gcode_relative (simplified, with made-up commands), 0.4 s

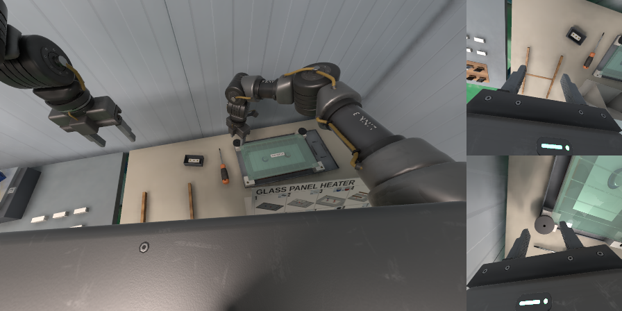R 569 -54 920, 0 0 -100, -79 -62 0, 60. L 389 303 1199, 0 0 -100, 16 -99 0, 70. Base. Camera 116 -4 1552, 49 -3 -87, -6 -100 0

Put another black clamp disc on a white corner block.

T1 G91 G1 X0.2 Y-0.1 Z2.9
T2 G91 G1 X0.1 Y-0.3 Z0.9
